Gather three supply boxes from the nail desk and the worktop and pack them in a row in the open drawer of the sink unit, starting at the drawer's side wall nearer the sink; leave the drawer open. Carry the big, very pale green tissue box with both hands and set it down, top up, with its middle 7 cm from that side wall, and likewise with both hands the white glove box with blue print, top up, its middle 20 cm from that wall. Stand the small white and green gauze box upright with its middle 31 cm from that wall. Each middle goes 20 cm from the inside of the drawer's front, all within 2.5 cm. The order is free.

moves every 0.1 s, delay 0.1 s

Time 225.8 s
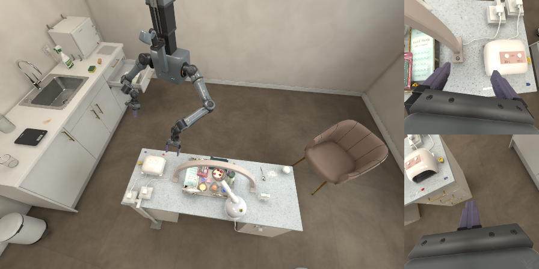C554 R345828530492582443406512531000e310796624 L445836437481582446406500534093e522772517

B515565568
B515564567
B515562565
B514559562
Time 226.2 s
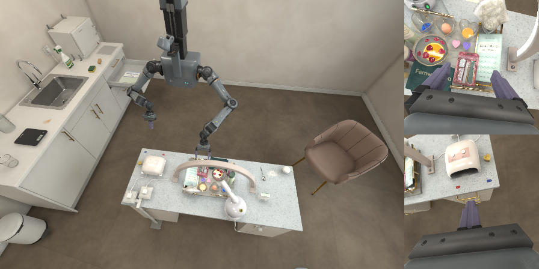C554 R392828497504582443401512510000e337796581 L509837428493582443401500513093e567772522

B514557558
B514554555
B513550552
B512546549
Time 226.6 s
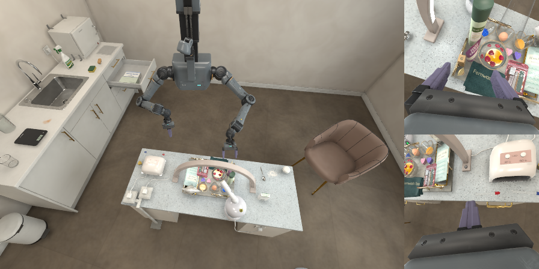C554 R437828477514582445401512492000e368796550 L565837430503582443400500494093e605772533

B511543545
B510539541
B509535537
B508531533
